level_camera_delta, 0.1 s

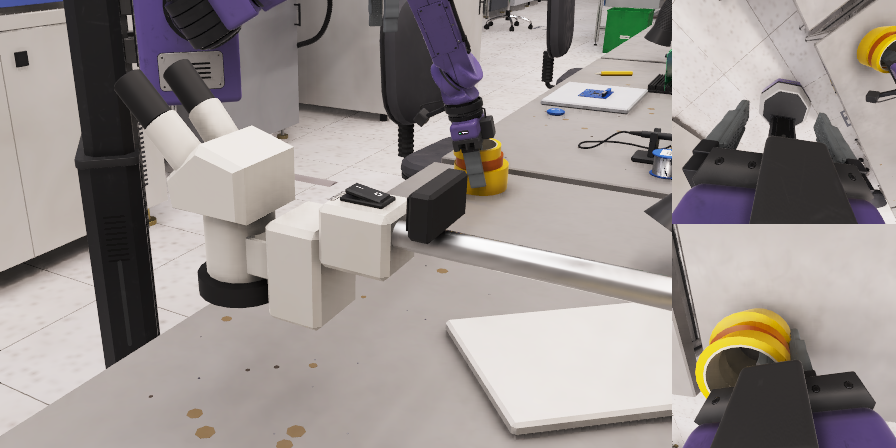R 269 450 1338, 25 97 -2, -31 7 -95, 19. L 98 194 1603, 0 100 0, 24 0 -97, 94. Camera 482, 0 38 93, 100 0 0

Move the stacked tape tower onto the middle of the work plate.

R500487500509500498481 L501500499500500500500
